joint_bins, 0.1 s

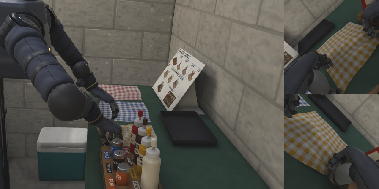R joints 58 56 -110 132 1 -67 92, 371 -160 15, 5 1 -100, 98 20 5, 0, tips 16 44 122, 23 56 125, 6 56 124, -10 43 56, -22 42 51. L joints 31 32 -78 132 1 -90 74, 349 36 47, 1 -6 -100, -98 18 -2, 62, tips 15 -8 124, 21 -85 125, 4 -85 125, -13 -86 122, -28 -88 109. Torso joints 788. Base. Camera 300 -1231 605, 15 93 -33, 99 -13 9

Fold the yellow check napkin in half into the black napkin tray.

131 128 126 129 129 127 129 0 128 128 128 128 128 128 128 128 128 128 128 128 128 128 128 128 128 128 128 128 128 128 165 128 128 128 128 128 128 128 128 128 128 128 128 128 128 128 128 128 128 128
